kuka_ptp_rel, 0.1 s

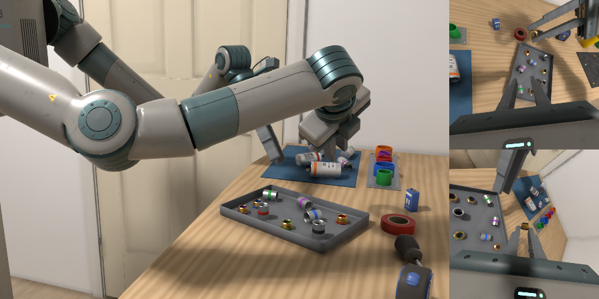R joints 64 8 -32 53 -103 81 -111, 809 11 143, 10 76 -64, 67 43 61, 21. L joints 40 19 -28 109 -137 91 38, 687 75 105, 46 -44 -77, -20 -90 39, 36. Torso joints 684. Camera 750 -861 376, -18 95 -27, 98 19 0

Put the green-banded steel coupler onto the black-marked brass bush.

R: GRIP(0.4)
L: PTP_REL {A1 -0.17, A2 -0.05, A3 -2.10, A4 1.71, A5 -3.50, A6 1.08, A7 0.94}
L: GRIP(36.0)
